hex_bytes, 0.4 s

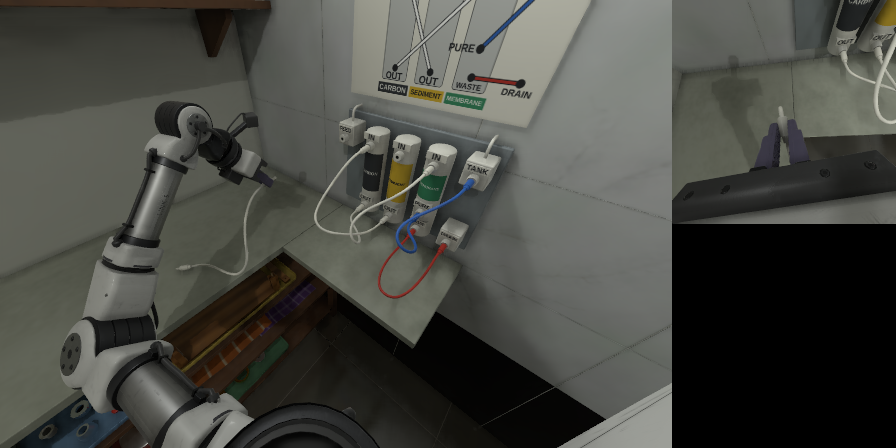R -177 316 529, 33 79 51, 85 -1 -53, 12. Base. Head -19 41. Camera 554, 0 66 75, 100 0 0

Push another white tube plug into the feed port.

BC2A338B174780E8DAFFF800800800800800
